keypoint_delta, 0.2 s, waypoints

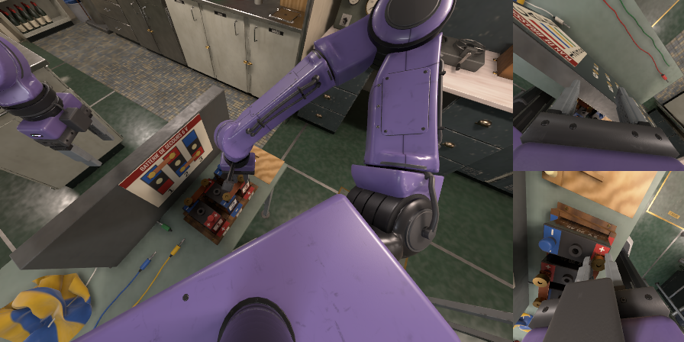R -52 523 252, 0 100 0, 100 0 -3, 25. L -384 342 245, 0 100 0, 2 0 100, 66. Base. Head -27 62. Camera 665, 0 88 47, 100 0 0

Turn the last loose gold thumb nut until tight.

R501500500513500501486500500 L501500501 B500500500
